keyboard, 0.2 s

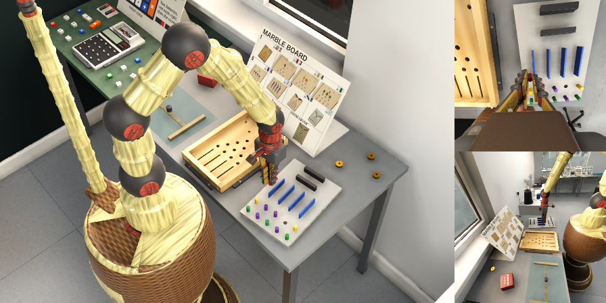R 66 1415 1052, 1 100 -1, 71 -2 -71, 9. Camera 1499, -4 77 64, 100 5 0

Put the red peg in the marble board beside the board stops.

> a17 w54 e1 x9
